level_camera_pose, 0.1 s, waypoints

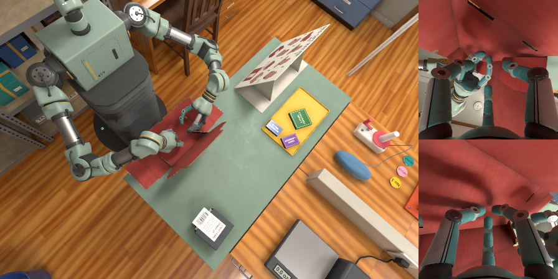R -52 1037 308, 36 88 31, 66 -47 58, 15, tips 0 -14 145, 14 8 147, -14 8 146. L 7 993 363, -50 54 -67, 72 70 3, 59, tips 0 37 147, 33 -19 147, -33 -19 147. Base. Camera 1919, 9 95 29, 100 -10 0
R487759327536588531566453558015t500500500i500500500m500500500 L502748341450554433572570503059t500500500i500500500m500500500 B500500500

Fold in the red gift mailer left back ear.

R487761327535588531567453558028t500481506 L503751330454554429570571510060i499501500
